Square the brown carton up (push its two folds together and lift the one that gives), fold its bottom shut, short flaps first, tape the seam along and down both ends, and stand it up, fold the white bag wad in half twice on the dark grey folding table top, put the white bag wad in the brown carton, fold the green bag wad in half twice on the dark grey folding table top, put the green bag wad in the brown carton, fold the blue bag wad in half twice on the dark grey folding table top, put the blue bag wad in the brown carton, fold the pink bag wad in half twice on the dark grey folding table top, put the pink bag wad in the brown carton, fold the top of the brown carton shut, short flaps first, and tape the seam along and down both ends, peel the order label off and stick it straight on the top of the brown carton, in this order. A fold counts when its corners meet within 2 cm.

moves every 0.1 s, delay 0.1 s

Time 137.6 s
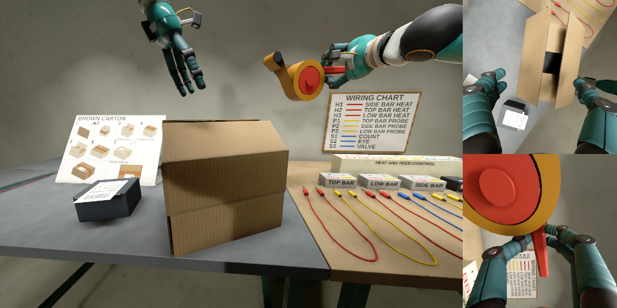C515 R569472384484500599497400499016t500482645i512514645m488515645e628491273 L477486353536591519545501411110t500564645i512438647m488437647e447452270 E480514

hold
hold
hold
R501515500 L503508497501502500500t500494500i500503500m500504500
R503531500499499501500 L506516493502504501500t500487500i500511500m500512500
R504541500 L507521491502504501500t500488500m500512500
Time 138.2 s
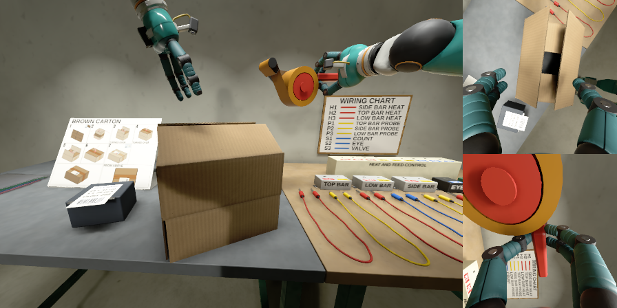C514 R568477385483500599497400499016t500482645i512514645m488515645e628493275 L477488351536591519544502410105t500561645i512439647m488439646e443454270 E479514

R505543499500498501500 L509521490502505501500t500492500i500511500m500511500
R505550499499498501500 L509521489502505500500t500496500i500504500m500505500
R506552499499498501500e495533485 L505513494501503500500t500499500i500499500m500501500
R505551500499498501500 L501503498t500498501i500506500m500507500
R505552500 Lt500501500i500502500m500501500
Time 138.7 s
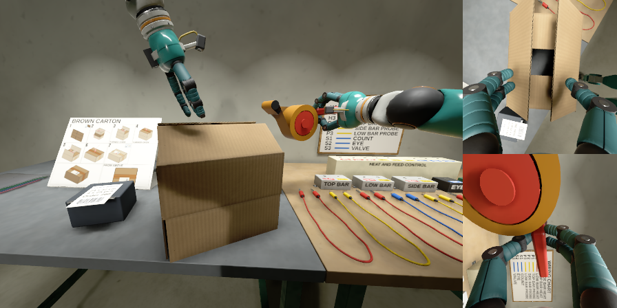C514 R571503384479501598497400501016t500482645i512514645m488515645e626510268 L480497347536591520538505407083t500551646i512449647m488451646e430462269 E479514

R506552499498499501500 Lt500495500i500504500m500505500
R506552499498498501500 L500500500t500499499i500499499m500498500
R506552499 Li500499500
R506552499499499502500 Lt500501500i500499500
R504545499499499502500
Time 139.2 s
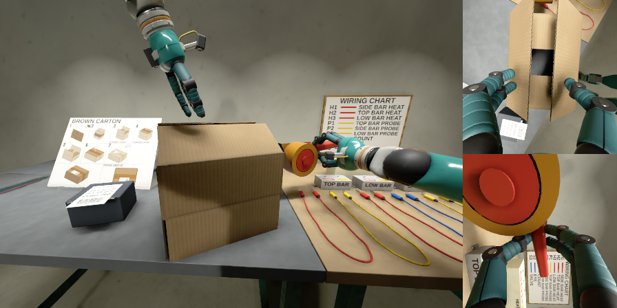C514 R573532384477503597498400503016t500482645i512514645m488515645e618529259 L480497347536591519538505407079t500549645i512452647m488453647e431462269 E479514

R502525500499499501500
hold
R500498500
hold
hold
hold
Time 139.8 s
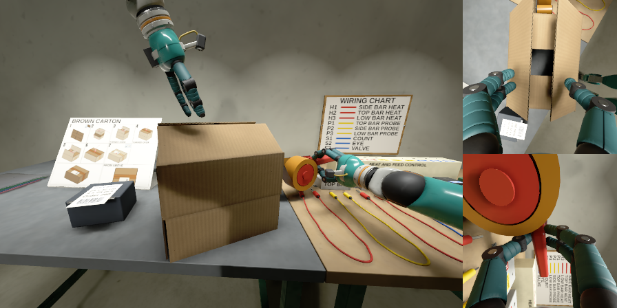C514 R574542384476504597498400504016t500482645i512514645m488515645e613536256 L480497347536591519538505407080t500549646i512452647m488452647e431462269 E479514

R499499500
R499498500 L499499499
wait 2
L500500500
hold
R499499499 L501506500
R497499498 L501514499
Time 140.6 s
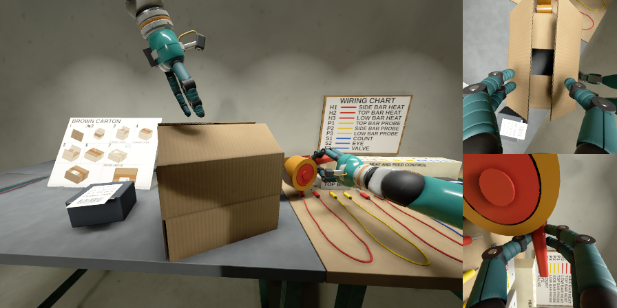C514 R574541384476504597498400504016t500482645i512514645m488515645e613535257 L480497347536591519538505407080t500549646i512452647m488452647e430462269 E479514

R496500497 L501520499500501500500
R496499497500500502500 L501521499
R496499497 L502520499
R496499497 L501520499
R496499497 L501520499
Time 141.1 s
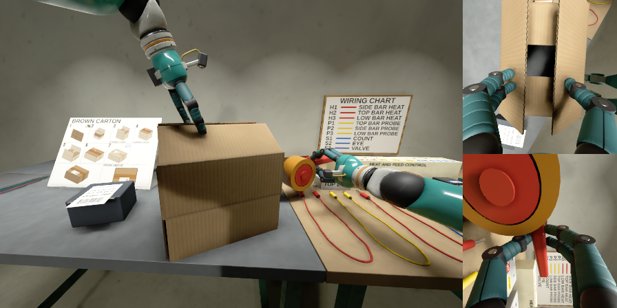C514 R572541383476504597499400504016t500482645i512514645m488515645e612537256 L481507347536591519537505407080t500549646i512452647m488452646e429468269 E479514

R496499497 L501522500
R496499497 L501519500e498507500
R496499497500501502500 L500516500
R496499497 L500514499m500501501
R496499497 L500514499
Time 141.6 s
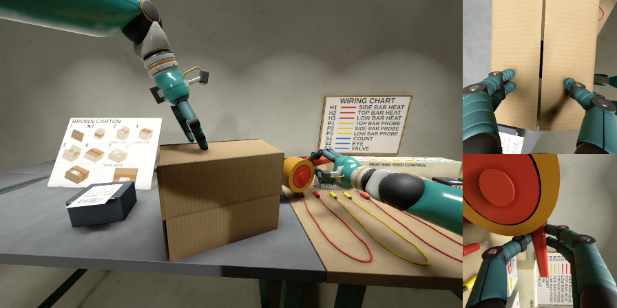C514 R570542381476504597500400504016t500482645i512514645m488515645e611538255 L481514347536591520537505407079t500548645i512452647m488452646e427472269 E479514

L500512500
Lt500502500
Lt500502500m500499501
hold
Lt500503501
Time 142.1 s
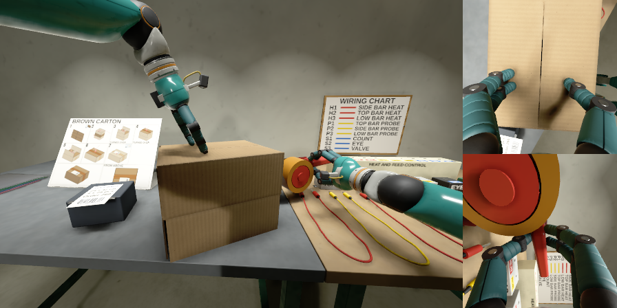C514 R569542380476503597500400504016t500482645i512514645m488515645e610539254 L481516347536591520537505407078t500548645i512452647m488453646e427473269 E479514

hold
R499498501 Lm500498501
R499498502
Lt500504500
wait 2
L500513500m500497500
L500515499t500505500
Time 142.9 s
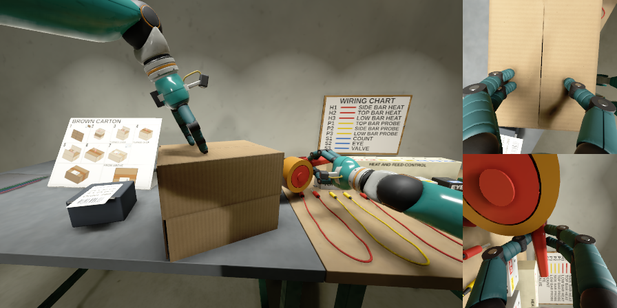C514 R569541380476503597500400504016t500482645i512514645m488515645e610539254 L481516347536591520537505407078t500548646i512452647m488453647e427473269 E479514

Lm500496500
L500515500
hold
Lm500495501
L500515500
R498498500
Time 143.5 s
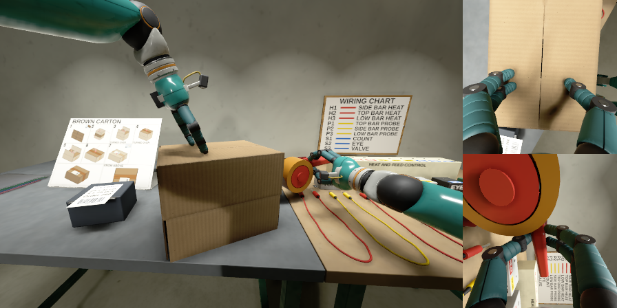C514 R569542380476503597500400504016t500482645i512514645m488515645e610539254 L481516347537591519537505407078t500549645i512452647m488453646e427473269 E479514

R496498500 Lt500505501
R495499499 Lm500494501
R495499500
R497500500
Lt500506500m500493501
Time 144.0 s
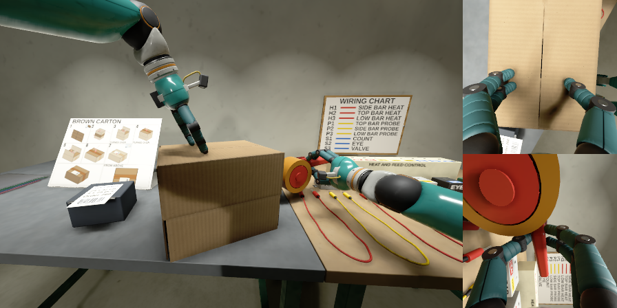C514 R567541380476503597500400503016t500482645i512514645m488515645e610539254 L481516347537591519537505407078t500548646i512452647m488453646e427473270 E479514

hold
R500499502t500524489i500487495m500482493
R499499502
R497499502 Lm500492501
R495500501 Lt500507500
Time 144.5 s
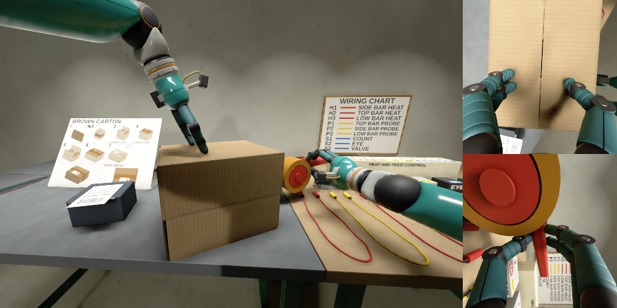C514 R567541380476503597500400503016t500482645i512514645m488515646e609539254 L481516347537591520537505407078t500548645i512452647m488453647e427473269 E479514

R494500501
R495500502 Lm500491500
R495499502
Lm500490500
hold
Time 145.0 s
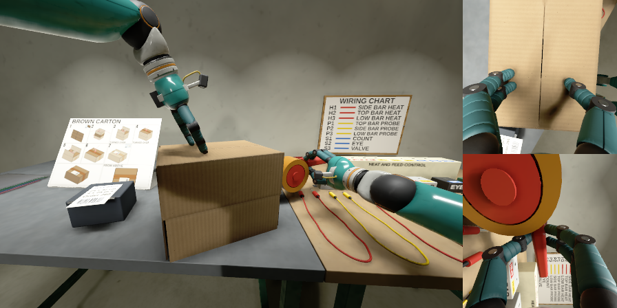C514 R565541380477503597500400504016t500482645i512515645m488515646e608540255 L481516347537591520537505407079t500549645i512452647m488453647e427473269 E479514

Lt500507500
R496498500
R496495500 Lm500490500
R496492500
R496490500
R495489499 Lt500507500
R495489499
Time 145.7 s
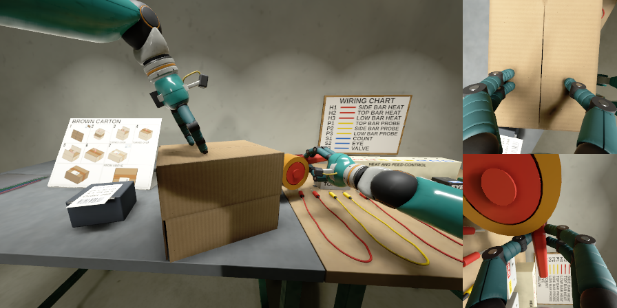C514 R565539380477503597500400504016t500482645i512515645m488515646e610539256 L481516347537591519537505407080t500549645i512452647m488451647e427473269 E479514

R495489499
R495489499 Lt500508500m500493500
R495489499
R495490500
R495490500 Lm500494500
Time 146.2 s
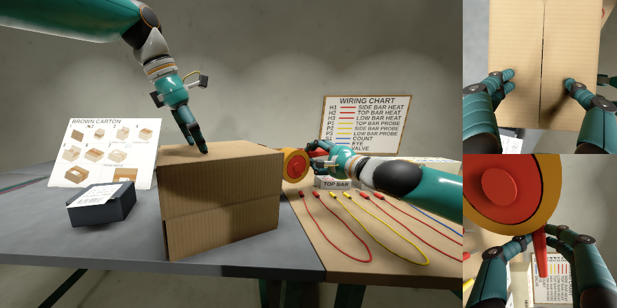C514 R565533380477504597500400504016t500482645i512515645m488515646e612535257 L481516347537591519537505407080t500549645i512452647m488451647e427473269 E479514

R495490499
R495491499
R495492499 Lm500494500
R499494501i500485494
Lm500495500
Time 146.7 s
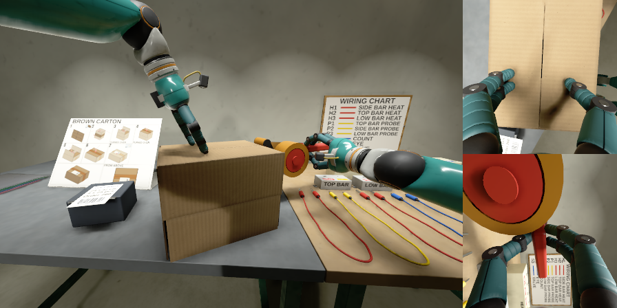C514 R564529380477503597501400503016t500482645i512515645m488515646e615533258 L481516347537591519537505407080t500549645i512452647m488451647e427473269 E479514

hold
R500500501
hold
R501497501500500499500 Lt500507501
R503481501503500491500
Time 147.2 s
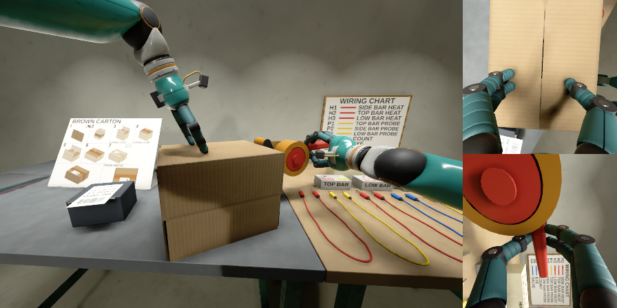C514 R564527380476503597500400503016t500482645i512514645m488515646e615532259 L481516347537591519537505407081t500550645i512452647m488451646e427473269 E479514

R504464501507500482500 Lt500506501m500495501
R504454502509501478500
R503455501509501477500 Lt500505500
R495457498509501477500 Lt500503500m500498500
R487460496509501477500e513461515 Lt500496500i500503500m500503500
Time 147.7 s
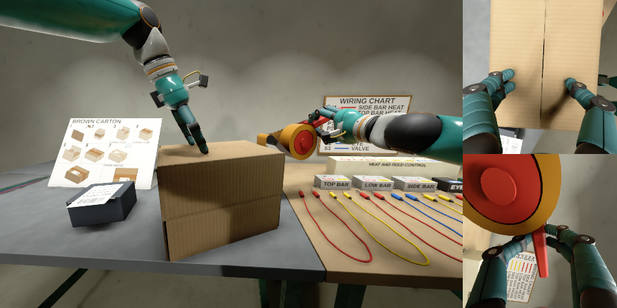C514 R566507380478498597464407490016t500482645i512514645m488515646e624518264 L481516347537591519537505407081t500551646i512452647m488452647e427473269 E479514

R483461494509501477500 Lt500491500i500506500m500507500
R482462494509501477500 Lt500489500i500508500m500509501
R477466492509501477500 Lt500491500i500504500m500507501
R473470491509501477500 Lt500494500i500499500m500507501
R470474490509501477500 Lt500496500i500497500m500506500
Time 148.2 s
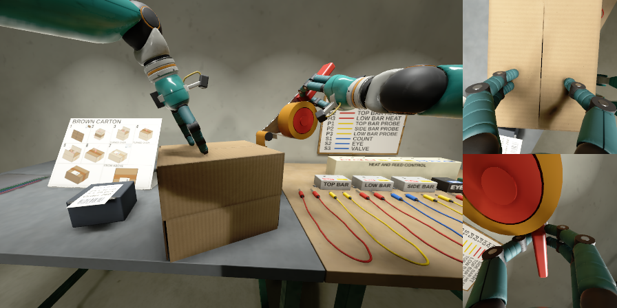C514 R555487375477492597428435477016t500482645i512515645m488515646e628498272 L481516347537591519537505407077t500548645i512459647m488449646e427473269 E479514

R469476489509502477500 Lt500498500i500496500m500506500
R467478487509502477500 Lt500499501m500505501
R464480487509501477500 Lt500499501i500498500m500505501
R460485486509501477500 Li500498500
R459490485508501479500 Lt500500501m500504501
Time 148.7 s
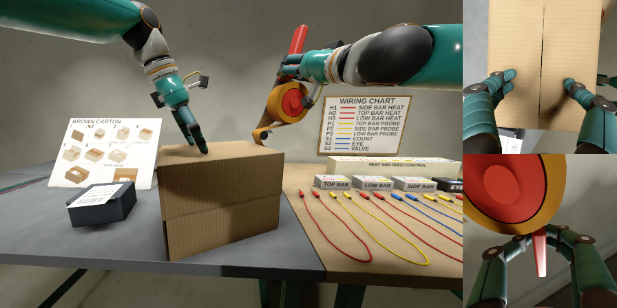C514 R537474368475486596407476472016t500482644i512515645m488515646e622490283 L481516347537591519537505407079t500548645i512455647m488449646e427473269 E479514

R468495489506501485500e480500519
R482497494504501491500t500523489i500484492m500482492
R493499498502500496500 Li500499500
hold
hold
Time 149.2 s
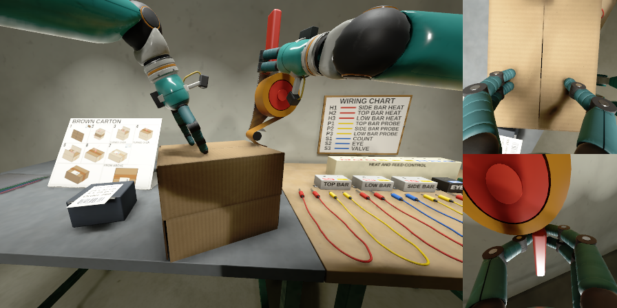C514 R525472363473484595404498472016t500483644i512516645m488515646e614490291 L481516347537591519537505407080t500548645i512453647m488449646e427473269 E479514

R500500502
hold
hold
R500501502
R500502503
hold
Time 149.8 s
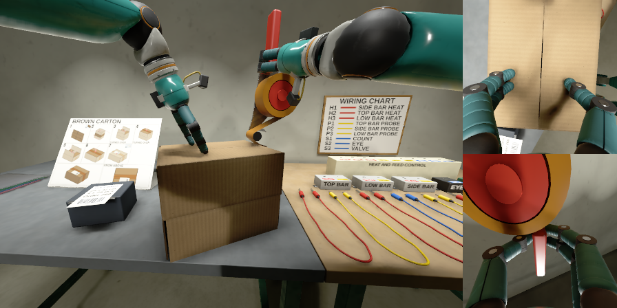C514 R525472363473484595404498472016t500483644i512516645m488515646e614490291 L481516347537591519537505407080t500548645i512453647m488449646e427473269 E479514

R500501502500500499500
R500501501
hold
R501500501501498500500
R506501502504492499500
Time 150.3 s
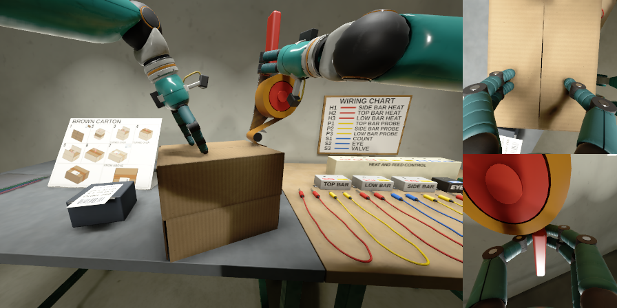C514 R525472363472484595404498472016t500483644i512516645m488515646e614490291 L481516347537591519537505407080t500548645i512453647m488449646e427473269 E479514

R508503501505489498500
R505507500
R499507501501498499500
R498505502
hold
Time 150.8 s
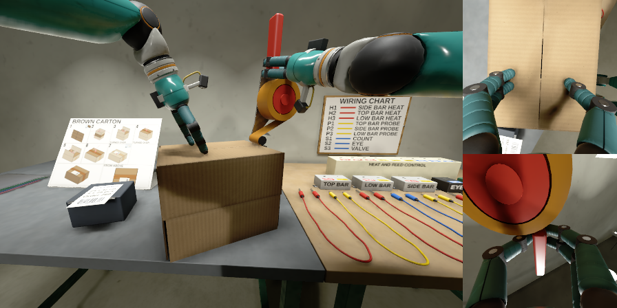C514 R527475363462480590408502461016t500483644i512516645m488515646e620489286 L481516347537591519537505407080t500548645i512453647m488449646e427473269 E479514

hold
hold
R499501501
R499503501
R499506502
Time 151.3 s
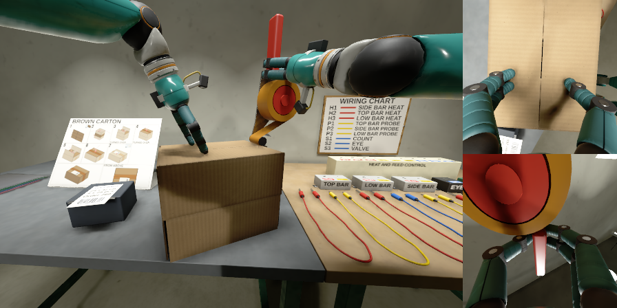C514 R527475363462479590408502462016t500483644i512516645m488515646e620489285 L481516347537591519537505407080t500549645i512453647m488449646e427473269 E479514

R500506502t500522490i500483493m500481491
hold
R500505502
hold
hold
R499504501
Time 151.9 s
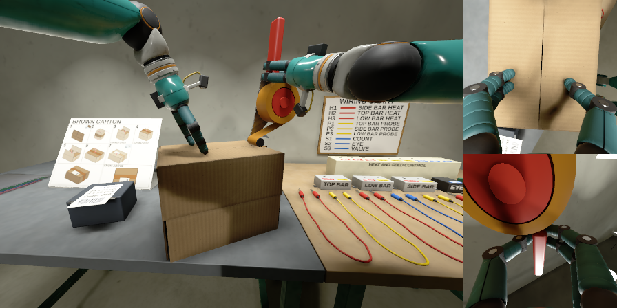C514 R527476363462479590408501462016t500483644i512516645m488515646e620491285 L481516347537591519537505407080t500548645i512453647m488449646e427473270 E479514

R493504499
R486503497
R483503495
R482503495
R482503494
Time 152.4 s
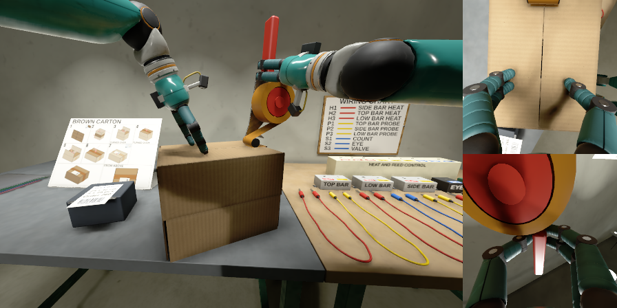C514 R523476362462479590408501462016t500483644i512516645m488515646e617493288 L481516347537591519537505407080t500548645i512453647m488449646e427473270 E479514

R482503494
R482503495
R482503495
R482503494
R482503495
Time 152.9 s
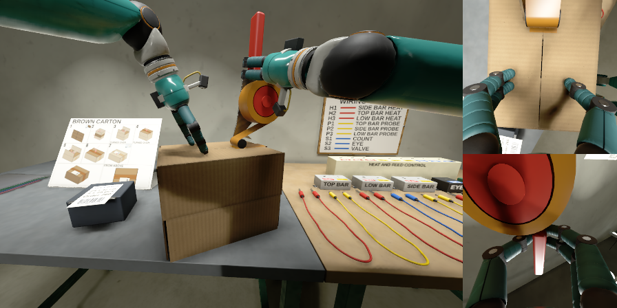C514 R513476358462479590408501462016t500483644i512516645m488515646e609498293 L481516347537591519537505407080t500549645i512453647m488449646e427473270 E479514

R487503497
hold
hold
hold
L495495499
